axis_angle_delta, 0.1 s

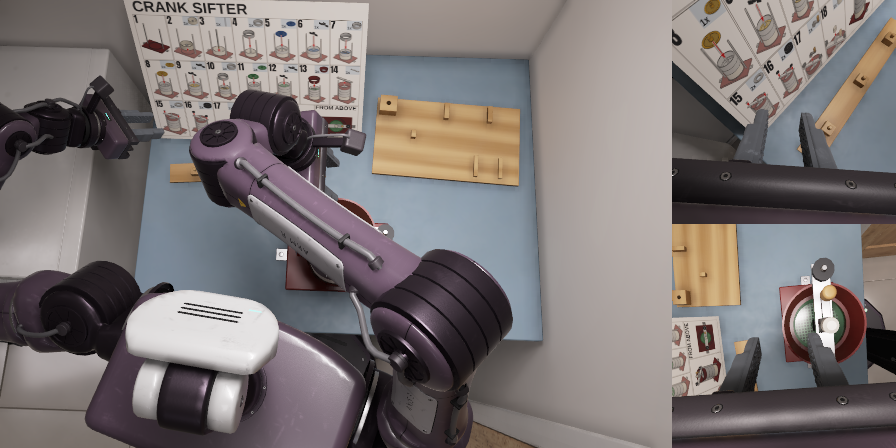R 362 3 307, 10 -33 -94, -95 -31 0, 44. L 400 378 126, 52 -36 -78, -57 -82 0, 29. Base. Camera 115 -102 1109, 22 9 -97, 35 -94 0

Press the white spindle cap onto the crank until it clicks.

right position: 3.3 0.7 0.9; rotation: 0.28 -0.95 0.16 0.2
left position: 0.1 0.0 0.0
base: 0.0 0.0 0.0
